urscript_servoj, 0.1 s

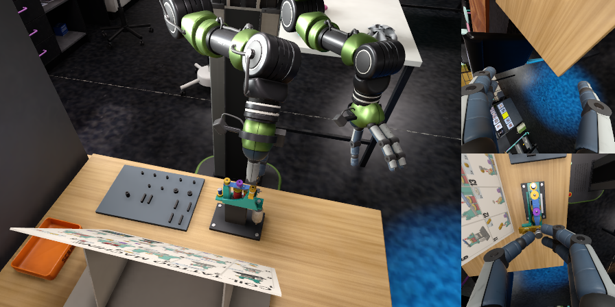R joints -41 27 77 -25 -77 -137, 546 136 1056, -6 -1 -100, -100 4 6, 9, tips 0 -14 145, 12 12 146, -12 12 146. L joints 29 -16 118 0 -97 0, 412 404 1009, 61 33 -72, -63 -34 -69, 126, tips 0 75 145, 12 -74 147, -12 -74 147. Torso joints 816. Base. Camera 952 165 1533, -68 -13 -72, -20 98 1
servoj([-0.7232, 0.4664, 1.3417, -0.4404, -1.3430, -2.3846]) # right
rq_move(237) # right
set_thumb([0.000, -0.014, 0.145]) # right
set_index([0.012, 0.012, 0.146]) # right
set_middle([-0.012, 0.012, 0.146]) # right
servoj([0.5029, -0.2870, 2.0585, -0.0015, -1.6996, -0.0044]) # left
rq_move(0) # left
set_thumb([0.000, 0.075, 0.145]) # left
set_index([0.012, -0.074, 0.147]) # left
set_middle([-0.012, -0.074, 0.147]) # left
set_torso([0.816])
set_base([0.000, 0.000, 0.0000])

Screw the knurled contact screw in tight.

servoj([-0.6843, 0.4275, 1.3990, -0.1810, -1.2035, -2.8550]) # right
rq_move(249) # right
set_thumb([0.000, -0.012, 0.145]) # right
set_index([0.012, 0.008, 0.147]) # right
set_middle([-0.012, 0.008, 0.146]) # right
servoj([0.5037, -0.2861, 2.0572, -0.0014, -1.6992, -0.0050]) # left
set_base([0.000, 0.000, -0.0001])
